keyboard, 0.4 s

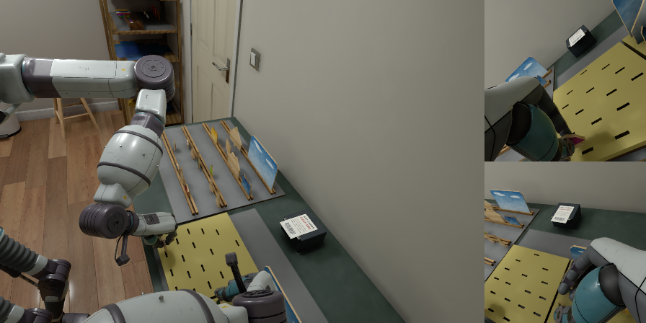R 29 652 343, -56 75 33, 77 34 53, 19, tips 21 38 153, 30 78 154, 6 78 154. L -171 780 556, 0 98 22, -82 13 -56, 0, tips 21 -47 153, 25 -68 154, 9 -55 79. Base. Camera 881, 6 62 78, 100 -9 0

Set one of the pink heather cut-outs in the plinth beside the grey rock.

R> x1 L> f12 s1
